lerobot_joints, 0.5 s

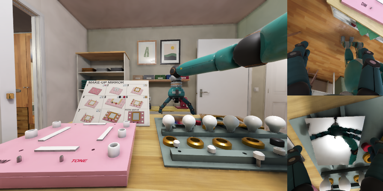R joints 102 64 -75 54 -85 89 -46, 636 -391 57, 0 0 -100, -53 -85 0, 126, tips 0 -90 136, 12 89 137, -12 88 137. L joints 28 120 23 127 -52 92 -39, 320 301 218, 0 0 -100, 0 -100 0, 126, tips 0 75 145, 12 -74 147, -12 -74 147. Torso joints 412. Base. Head -20 2. Camera 185 -31 172, 94 -34 -3, -34 -94 0
{"right_j1.pos": 102.0, "right_j2.pos": 64.2, "right_j3.pos": -74.5, "right_j4.pos": 53.7, "right_j5.pos": -84.8, "right_j6.pos": 89.0, "right_j7.pos": -45.7, "right_grip.pos": 100, "right_thumb_x.pos": 0.0, "right_thumb_y.pos": -90.0, "right_thumb_z.pos": 136.1, "right_index_x.pos": 11.5, "right_index_y.pos": 88.5, "right_index_z.pos": 137.2, "right_middle_x.pos": -11.5, "right_middle_y.pos": 88.4, "right_middle_z.pos": 137.0, "left_j1.pos": 27.7, "left_j2.pos": 119.7, "left_j3.pos": 22.7, "left_j4.pos": 127.1, "left_j5.pos": -51.7, "left_j6.pos": 91.9, "left_j7.pos": -39.4, "left_grip.pos": 100, "left_thumb_x.pos": 0.0, "left_thumb_y.pos": 75.1, "left_thumb_z.pos": 145.4, "left_index_x.pos": 11.5, "left_index_y.pos": -74.1, "left_index_z.pos": 146.5, "left_middle_x.pos": -11.5, "left_middle_y.pos": -74.1, "left_middle_z.pos": 146.5, "t1.pos": 412.1, "forward.pos": 0.0, "left.pos": 0.0, "turn_left.pos": 0.0, "pan.pos": -19.9, "tilt.pos": 1.6}

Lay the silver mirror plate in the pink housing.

{"right_j1.pos": 98.9, "right_j2.pos": 63.6, "right_j3.pos": -74.7, "right_j4.pos": 54.3, "right_j5.pos": -85.2, "right_j6.pos": 85.8, "right_j7.pos": -44.8, "right_grip.pos": 100, "right_thumb_x.pos": 0.0, "right_thumb_y.pos": -80.0, "right_thumb_z.pos": 142.1, "right_index_x.pos": 11.5, "right_index_y.pos": 80.5, "right_index_z.pos": 142.3, "right_middle_x.pos": -11.5, "right_middle_y.pos": 81.4, "right_middle_z.pos": 142.0, "left_j1.pos": 27.8, "left_j2.pos": 119.7, "left_j3.pos": 22.7, "left_j4.pos": 127.1, "left_j5.pos": -51.7, "left_j6.pos": 91.9, "left_j7.pos": -39.4, "left_grip.pos": 100, "left_thumb_x.pos": 0.0, "left_thumb_y.pos": 75.2, "left_thumb_z.pos": 145.4, "left_index_x.pos": 11.5, "left_index_y.pos": -74.1, "left_index_z.pos": 146.5, "left_middle_x.pos": -11.5, "left_middle_y.pos": -74.1, "left_middle_z.pos": 146.5, "t1.pos": 412.1, "forward.pos": 0.0, "left.pos": 0.0, "turn_left.pos": 0.0, "pan.pos": -19.8, "tilt.pos": 1.6}
